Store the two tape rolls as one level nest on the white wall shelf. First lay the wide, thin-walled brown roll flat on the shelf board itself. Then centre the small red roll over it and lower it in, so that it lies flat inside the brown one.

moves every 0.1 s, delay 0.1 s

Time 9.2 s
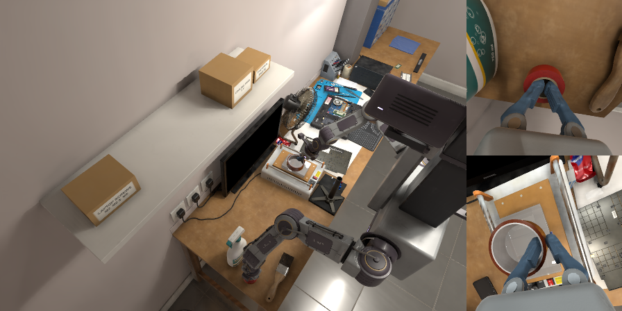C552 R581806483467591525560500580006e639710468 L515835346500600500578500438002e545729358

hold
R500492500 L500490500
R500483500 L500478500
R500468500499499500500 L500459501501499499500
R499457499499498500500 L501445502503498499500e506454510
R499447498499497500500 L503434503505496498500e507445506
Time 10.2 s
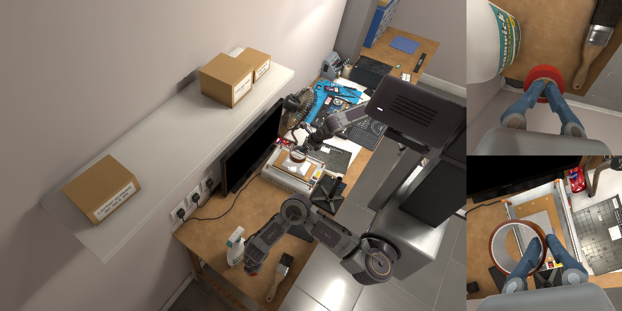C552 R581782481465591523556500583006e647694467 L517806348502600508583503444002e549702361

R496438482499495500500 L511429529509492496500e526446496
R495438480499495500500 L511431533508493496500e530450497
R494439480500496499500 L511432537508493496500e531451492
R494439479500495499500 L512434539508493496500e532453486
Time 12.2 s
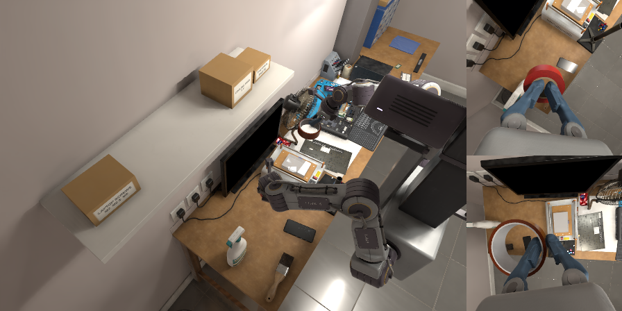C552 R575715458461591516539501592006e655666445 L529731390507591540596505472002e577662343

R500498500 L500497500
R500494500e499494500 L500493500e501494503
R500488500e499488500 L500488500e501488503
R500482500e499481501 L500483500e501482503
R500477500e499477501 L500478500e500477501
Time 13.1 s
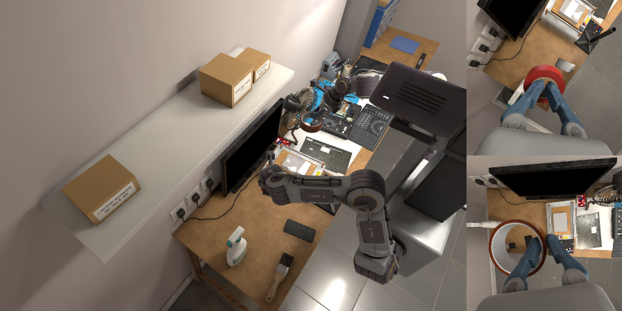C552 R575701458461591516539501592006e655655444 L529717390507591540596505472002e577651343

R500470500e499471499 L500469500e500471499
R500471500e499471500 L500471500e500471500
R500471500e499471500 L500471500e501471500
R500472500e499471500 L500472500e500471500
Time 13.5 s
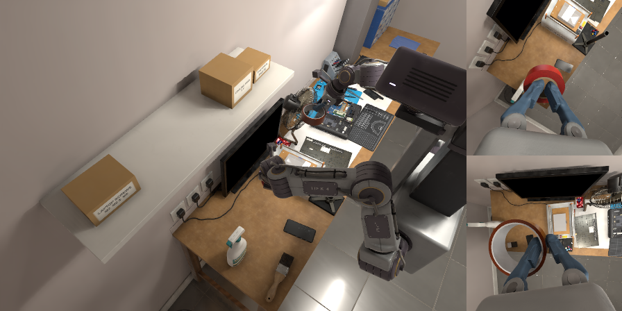C552 R575692458461591516539500592006e655645444 L529708390507591540596505472002e577642343

R500471500e499471500 L500471500e500471500
R500472500e499471500 L500472500e500471500
R500470500e499471500 L500471500e500471500
R500471500e499471500 L500471500e500471500
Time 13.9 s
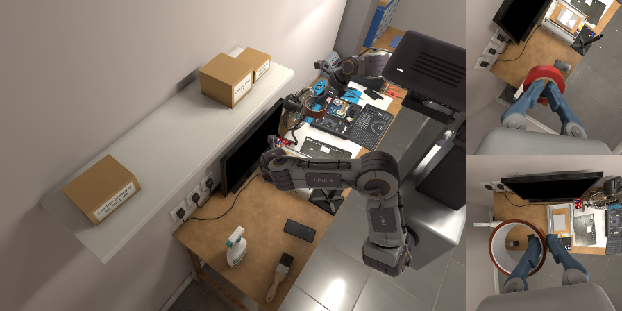C552 R575684458461591516539500592006e655636444 L529700390507591540596505472002e577633343

R500472500e499471500 L500472500e500471500
R500471500e499471500 L500471500e500471500
R500472500e499471500 L500472500e500471500
R500470500e499471500 L500470500e500471500
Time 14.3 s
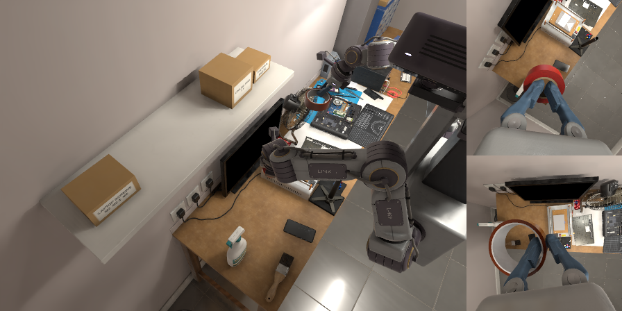C552 R575675458461591516539500592006e655627444 L529691390507591540596505472002e577624343

R500472500e500471500 L500471500e500471500
R500471500e500471500 L500471500e500471500
R500471500e500471500 L500471500e500471500
R500471500e499471500 L500471500e500471500
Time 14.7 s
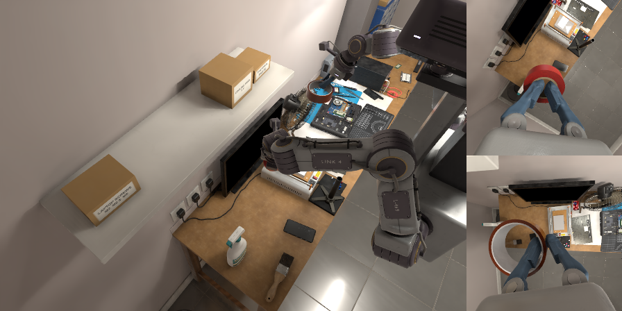C552 R575665458461591516539501592006e655618444 L529681390507591540596505472002e577615343

R500471500e499471500 L500472500e500471500
R500471500e499471500 L500471500e500471500
R500471500e499471500 L500472500e500471500
R500471500e499471500 L500471500e500471500
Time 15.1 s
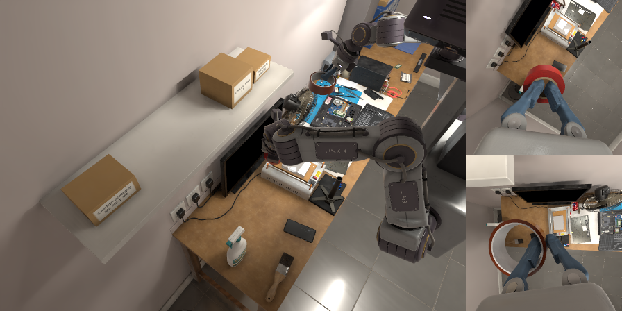C552 R575657458461591516539500592006e655610444 L529673390507591540596505472002e577606343

R500472500e500471500 L500472500e500471501
R500472500e500471500 L500472501e500471501
R500473500e500471501 L500473501e500471501
R500476500e500472503 L500476500e500472503
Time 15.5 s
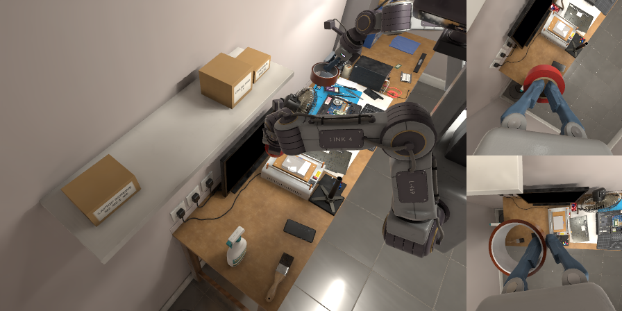C552 R575648458461591516539500592006e655600444 L529664390507591540596505472002e577597343

R500481500e500478503 L500481500e500477502
R500488500e500485502 L500488500e500484502
R500493500
L500497500
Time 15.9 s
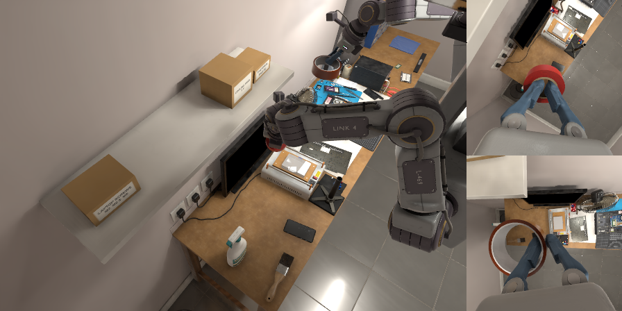C552 R575643458461591516539500592006e655595445 L529660390507591540596505472002e577591344

hold
hold
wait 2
B501503501
B502510502
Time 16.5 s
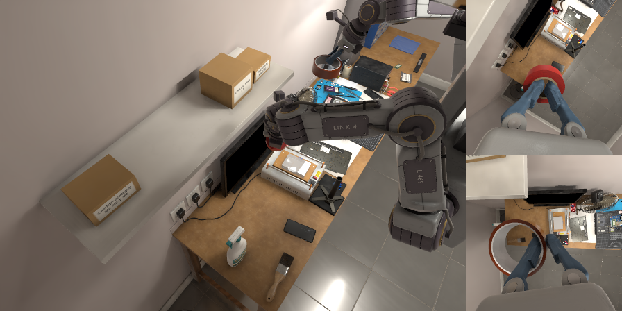C552 R575643458461591516539500592006e654594445 L529659390507591540596505472002e576591344

B503521504
B504531506
B506541509
B507549511
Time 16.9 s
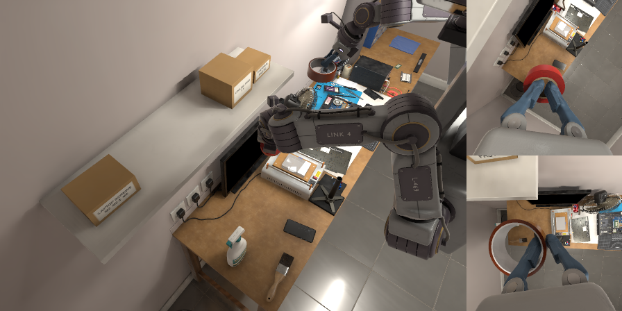C552 R565643449461591515538500593006e645594437 L520659380506591540596505473002e569591335

B509557512
B509563513
B510567514
B510570514
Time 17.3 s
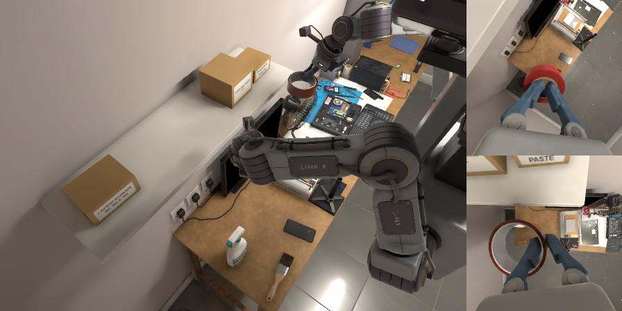C552 R547643432461591514535501594006e624594419 L504659361505591540597505477002e552591314

B511572515
B510572515
B510571515
B510568514
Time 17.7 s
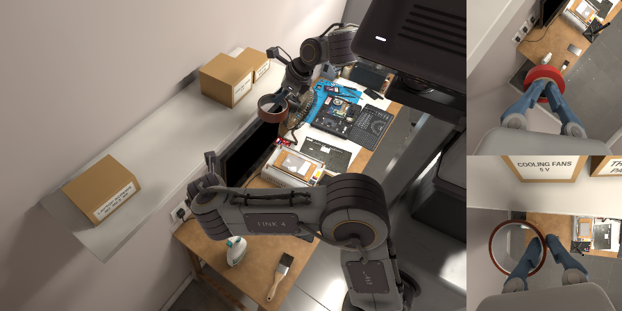C552 R523643407460591512531500595006e601594397 L483659334503591541598505481002e533591290

B509564513
B508558512
B507550511
B507542509
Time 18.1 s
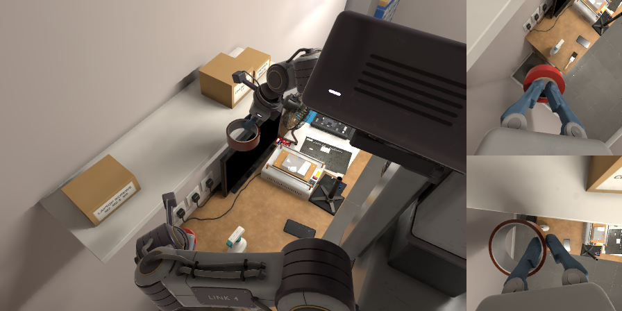C552 R503643384460591511527501596006e582594379 L466659310502591541599505484002e518591269

B505533507
B504524505
B502513503
hold
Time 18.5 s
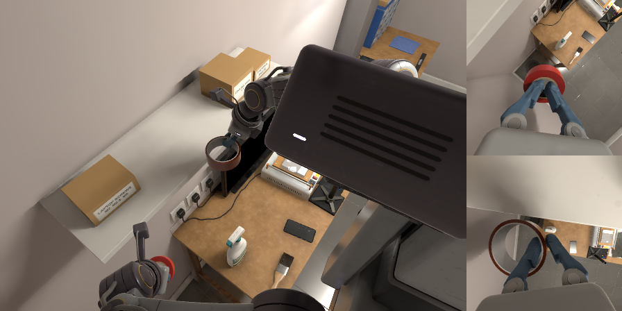C552 R493643372459591510525501597006e574594370 L458659297501591541599505486002e511591259

hold
hold
R500500500
hold
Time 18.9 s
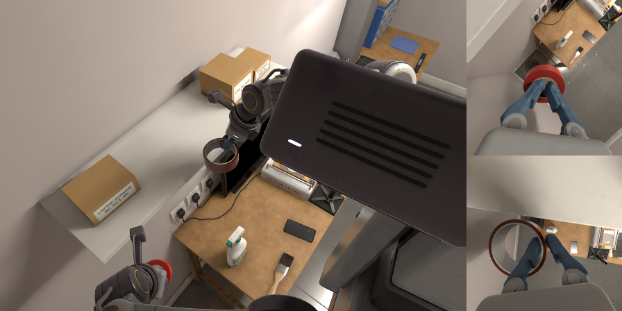C552 R493643372459591510525501597006e574594371 L458659298501591541599505486002e512591259

hold
R492500507500501500500
R483499516500502500500
R470499529500503500500
R459500539500504500500
R453504545501505500500
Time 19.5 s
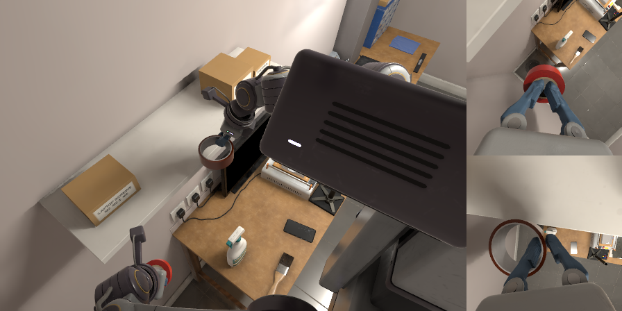C552 R488643378460591510527501596006e566596368 L458659298501591541599505486002e512591259

R451508546501506501500
R459512539502506501500
R469514530
R481511518
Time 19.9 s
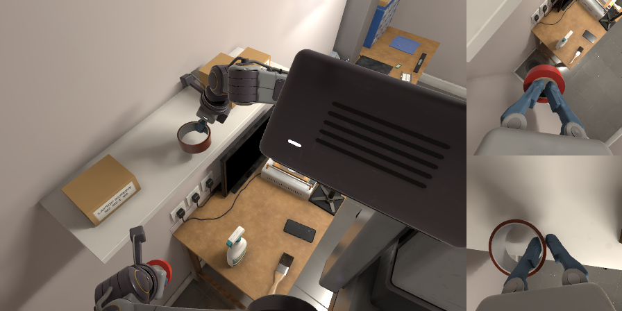C552 R473646391461591513533501594006e550603364 L458659298501591541599505486002e512591259

R490506509501501501500
hold
hold
hold
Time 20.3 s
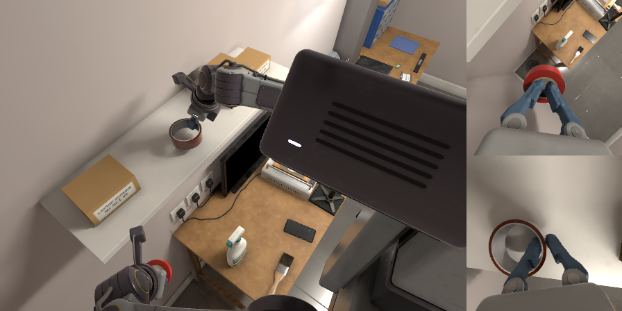C552 R470648394461591514534500594006e547606364 L458659298501591541599505486002e512591259

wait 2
R500506500
R500512500500501500500
R500515501
R500513501
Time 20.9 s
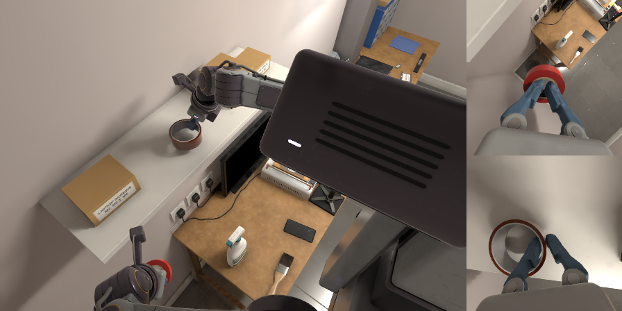C552 R470650394461591515535500594006e548606365 L458659298501591541599505486002e512591259

R500510500
R500507500
hold
hold
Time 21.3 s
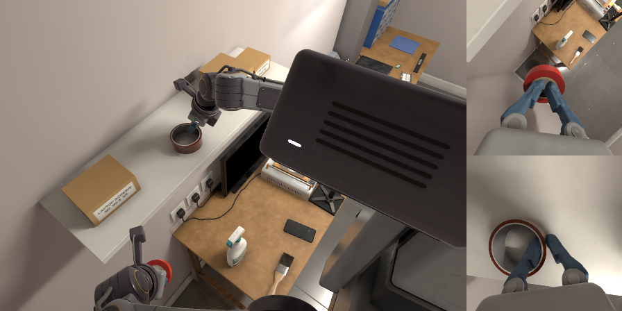C552 R470653394461591515535500594006e548606367 L458659298501591541599505486002e512591259

hold
R500500500500500500500
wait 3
R500500500500500500518
hold
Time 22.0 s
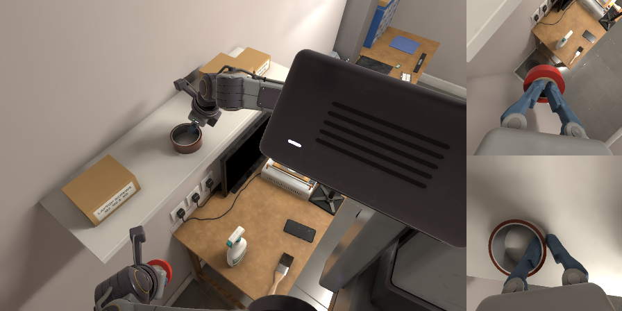C552 R470653394461591515535500594006e548606367 L458659298501591541599505486002e512591259

hold
hold
hold
hold
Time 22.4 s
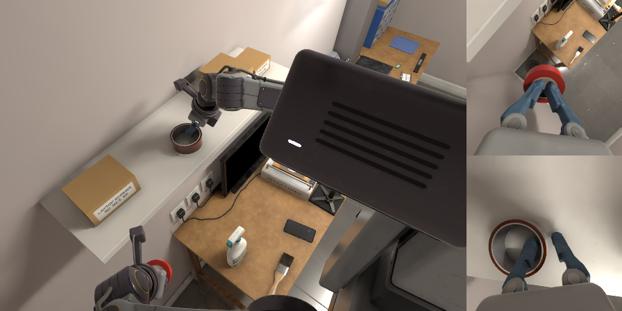C552 R470653394461591515535500594024e548606367 L458659298501591541599505486002e512591259

hold
R501493500 L498497497
R502485500 L496493494
R507472495499499500500 L493487488
R514463489499499500540 L489481483
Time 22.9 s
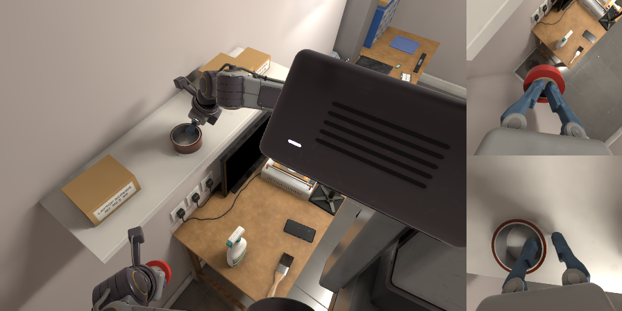C552 R471649394461591515535500594024e549605365 L457658296501591541599505486002e511591258

R526466476499497500540 L486475477
R537478464500496499540 L483471473
R545491456500494499540 L483471472
R547497454500494499540 L484473473
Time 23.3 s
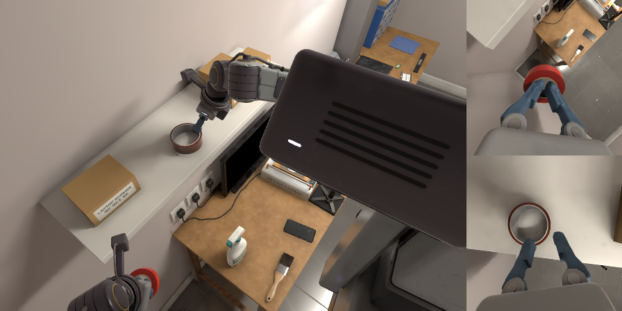C552 R480641385460591513532500595037e559598366 L452649289501591541599505486002e509590250

R542499460500494499535 L487478478
R533500468 L490483483
R521500479500497499500 L493490490
hold
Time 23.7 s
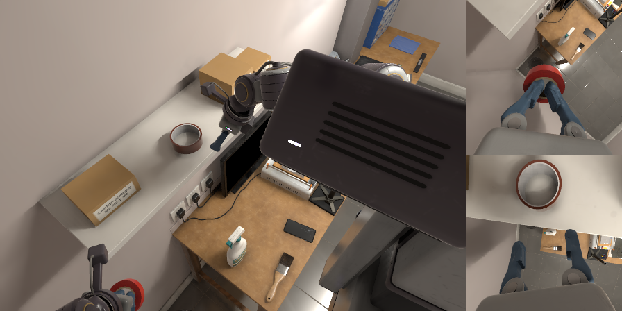C552 R491641374460591511527500596072e572595370 L449643282501591541599505486002e506590244

R505500495 L499498498
hold
L500499500500500501500
L500500500
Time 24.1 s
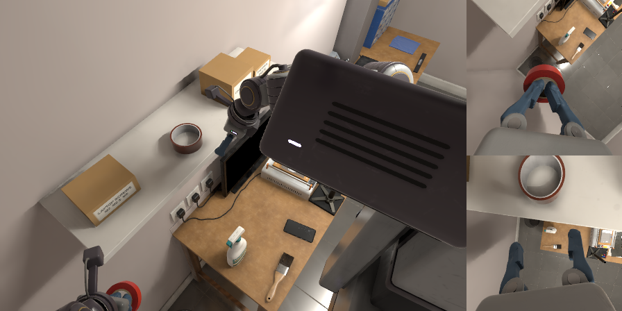C552 R492641373460591511526500596072e572594370 L448643282501591541599506486002e506590243

hold
hold
hold
B500497495
B501492485
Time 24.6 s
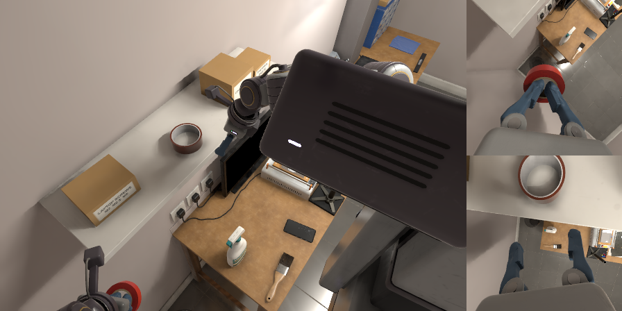C552 R493641373460591511526500596072e573594370 L448643282500591541599506486002e507590244

B502485471
B504478458
B504471446
B504466436
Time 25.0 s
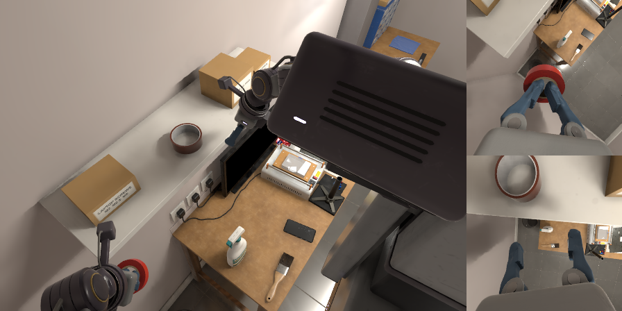C552 R506641389462591515537500593072e585594377 L452643304505591540597506475002e506590259

B504462428
B504459423
B504457420
B504457419
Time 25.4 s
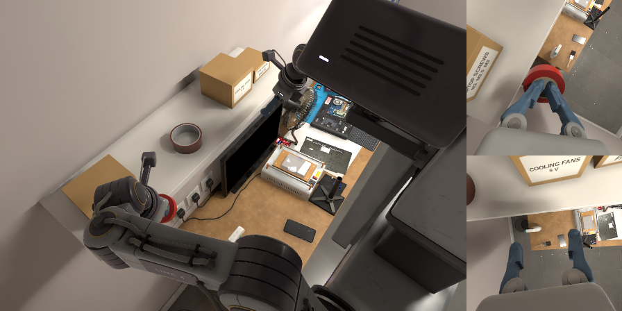C552 R537641415466591523556500583072e612595387 L466643343513591538589506455002e509590288

B505458421
B505460425
B504463431
B503468440
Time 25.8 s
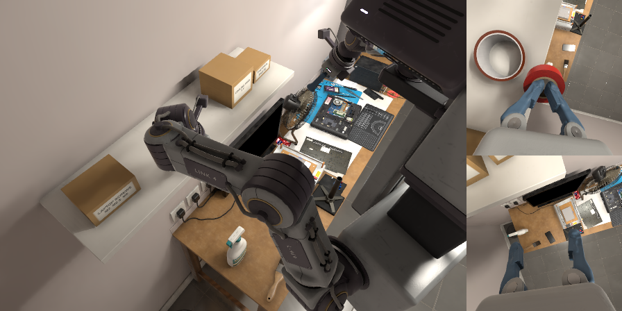C552 R574641435471591530572500569072e640595390 L489643379521591535577506437002e519590316

B503474450
B503480462
B502487475
B501494489
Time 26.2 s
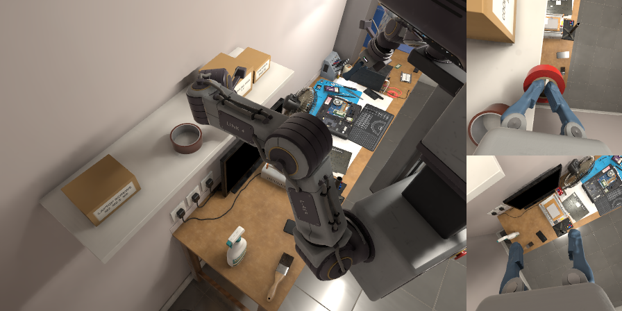C552 R594641441475591533579500561072e656595390 L503643395525591532570506429002e526590330

hold
hold
hold
hold
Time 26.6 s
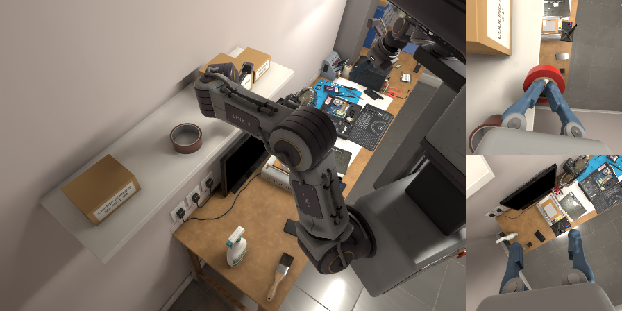C552 R595641441475591533580500560072e656594390 L504643397525591532569506428002e527590331

L494500498498499502500
L487499496495498504500
L475498492491496506500
L466497490487495509500
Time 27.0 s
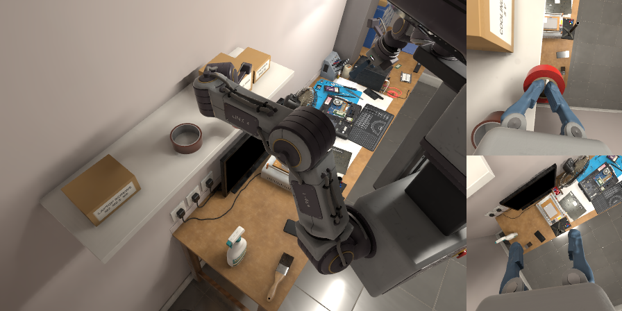C552 R595641442475591533580500560072e656594390 L501643396522593529570505429002e526590331

L458496487484494511500
L454496485482493512500
L451497484482492513500
L450498484482492512500
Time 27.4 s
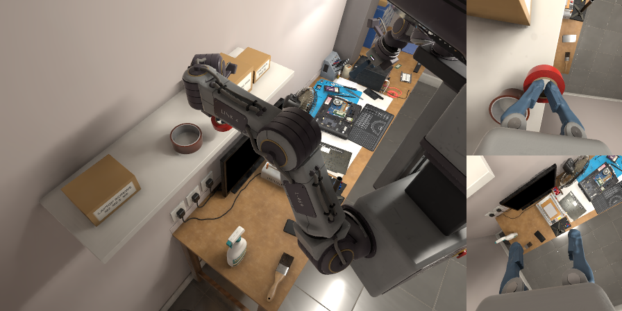C552 R595641442475591533580500560072e656594390 L486641391508599510576501435002e520594334

L448500484486494510500
L448501485491496507500
L455502487e472520504
L464503490
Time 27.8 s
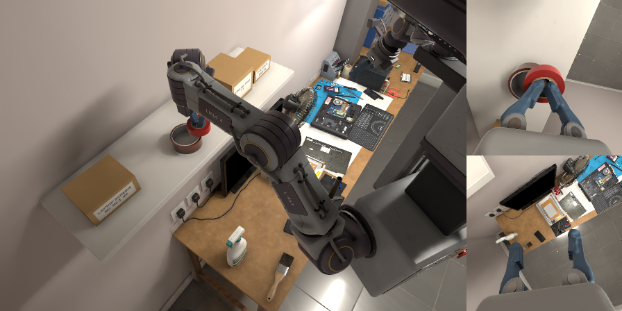C552 R595641442475591533580500560072e656594390 L471642386501600501578500438002e513599337

L477503493499500501500
hold
hold
L499500500
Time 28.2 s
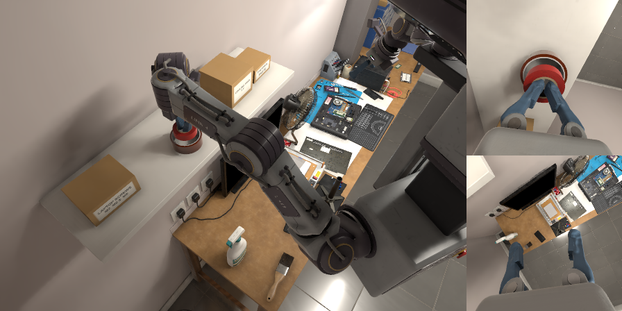C552 R595641442475591533580500560072e656594390 L466642385500600500578500438002e508602337

hold
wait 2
L500506500
L500512501
L500518501
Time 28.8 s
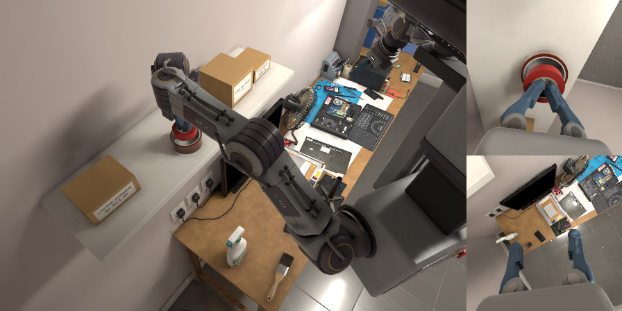C552 R595641442475591533580500560072e656594390 L466643385500600500578500438002e509602337

L501520501
L500519500
L500517499
L500514500
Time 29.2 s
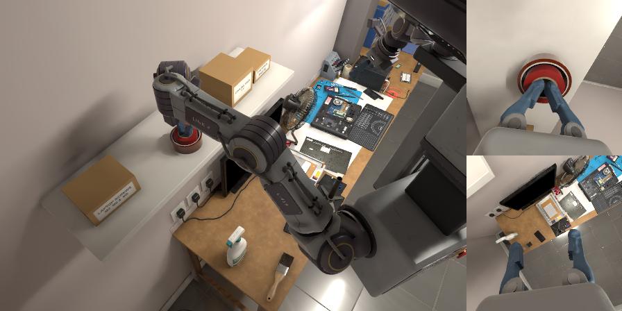C552 R595641442475591533580500560072e656594390 L467649385500600500578500438002e510603339

L500511500
L500507500
hold
hold
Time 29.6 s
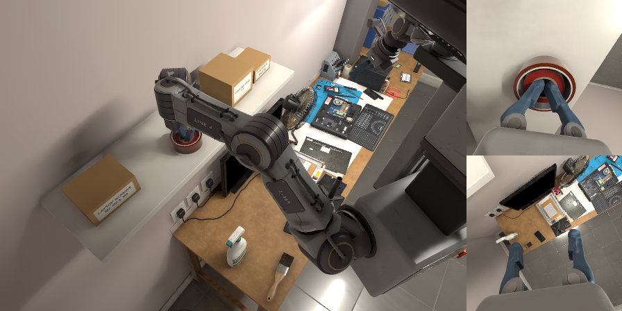C552 R595641442475591533580500560072e656594390 L467652385500600500578500438002e511603340

hold
L500500500500500500495
hold
hold
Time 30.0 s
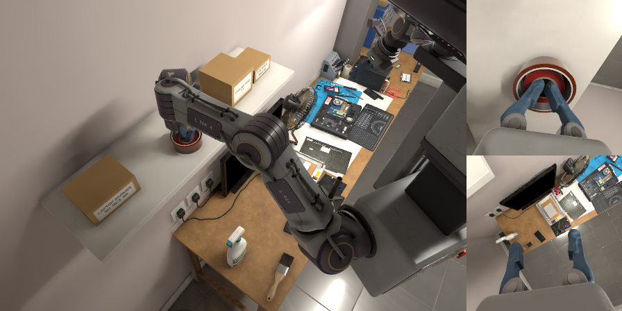C552 R595641442475591533580500560072e656594390 L467652385500600500578500438000e511603340

hold
hold
hold
L500492500
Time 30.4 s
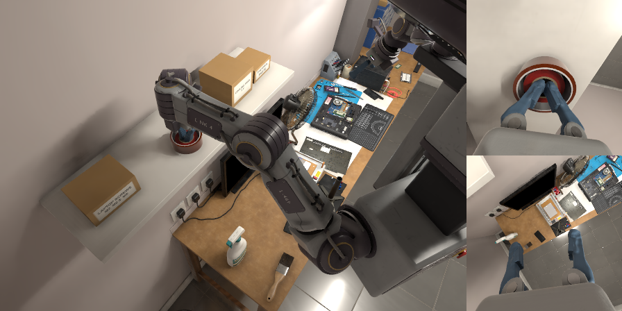C552 R595641442475591533580500560072e656594390 L467652385500600500578500438000e511603340

L501483500
L508472502502501499500
L517467505505502497500
L534474511509504494500
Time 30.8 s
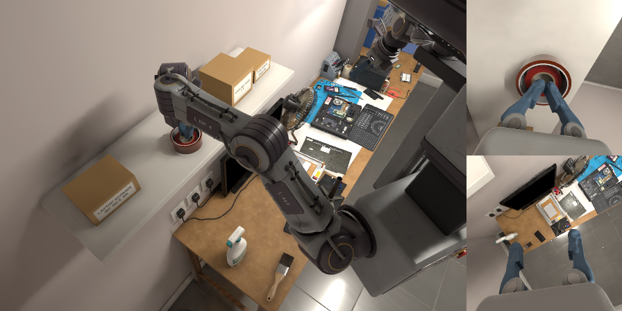C552 R595641442475591533580500560072e656594390 L469644386501600503578501437000e511601338

L549485516513505491540
L561495519516506489540
L566500519517507488540e529479490
L565501519517507487540
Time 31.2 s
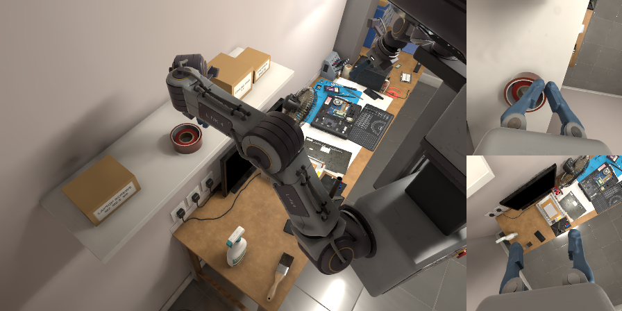C552 R595641442475591533580500560072e656594390 L485642391510598516574503433008e518594334

L561502517516507488540
L550501514513505489540
L538501511510504492540
L524500507506503495537
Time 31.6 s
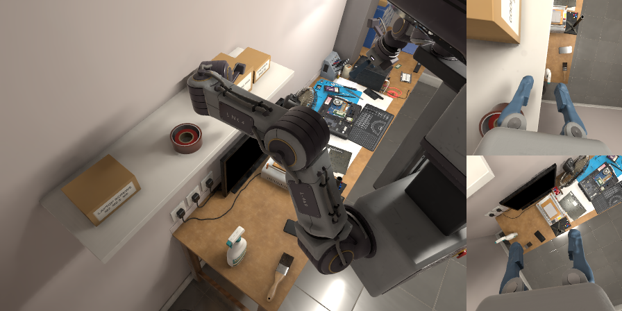C552 R595641442475591533580500560072e656594390 L502643396523592530570506429048e526590332

hold
L505500501
L501500500501500499500
hold
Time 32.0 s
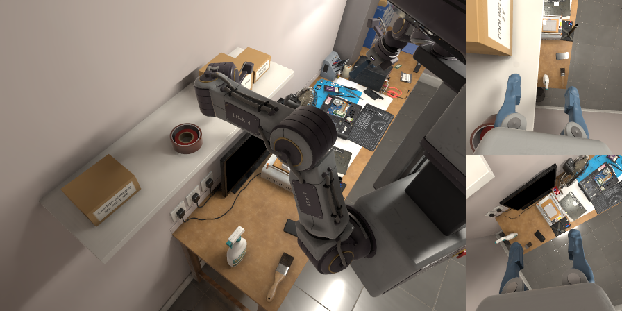C552 R595641442475591533580500560072e656594390 L504643397525591532569506428072e527590331

hold
hold
hold
hold
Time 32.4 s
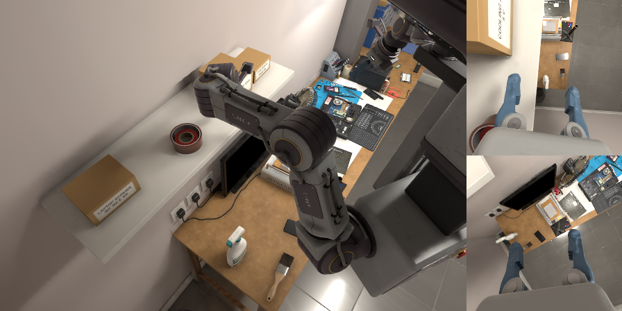C552 R595641442475591533580500560072e656594390 L504643397525591532570506428072e527590331

hold
hold
hold
hold
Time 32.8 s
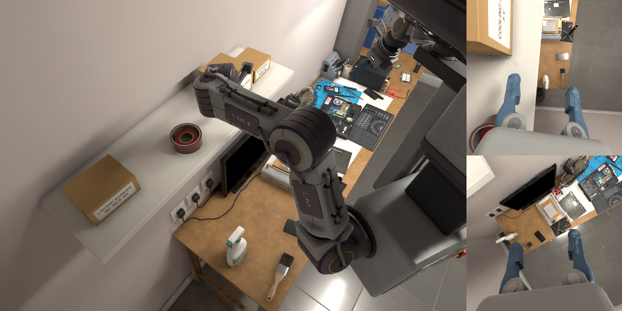C552 R595641442475591533580500560072e656594390 L504643397525591532570506428072e527590331

hold
hold
hold
hold
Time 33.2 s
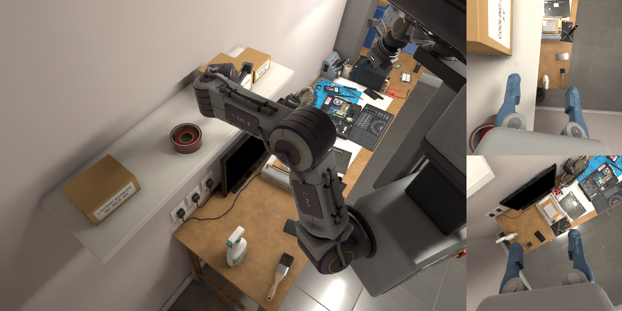C552 R595641442475591533580500560072e656594390 L504643397525591532570506428072e527590331

done
